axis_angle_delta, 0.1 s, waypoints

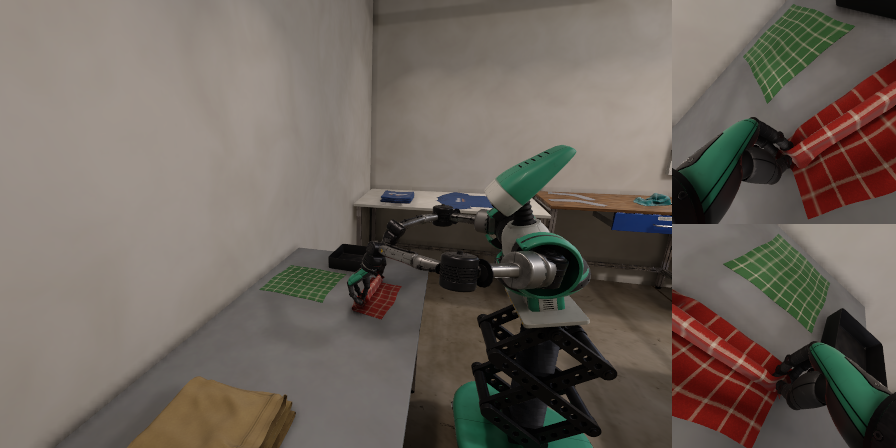R 584 -113 52, -22 4 -97, 96 -16 -22, 0, tips 16 46 122, 27 55 126, 4 53 125, -12 49 122, -27 50 109. L 623 117 53, -22 4 -98, -96 17 22, 0, tips 17 -48 121, 29 -55 126, 3 -52 125, -12 -47 122, -28 -50 109. Base. Camera 447 1224 681, 23 -93 -29, -97 -24 -1

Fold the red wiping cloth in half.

right position: -1.6 0.3 -1.2; rotation: 0.10 0.99 0.03 1.1; thumb: 0.3 2.4 -1.3; index: -0.7 -1.8 -0.8; middle: 0.1 -0.8 -0.4; ring: 0.0 0.0 0.0; little: 0.0 0.0 0.1
left position: -1.6 0.2 -1.3; rotation: 0.16 0.99 -0.01 1.0; thumb: 0.2 -2.2 -1.2; index: -0.9 1.7 -0.7; middle: 0.1 0.7 -0.4; ring: 0.0 0.0 0.0; little: 0.0 -0.1 0.0
base: 0.0 0.1 0.1
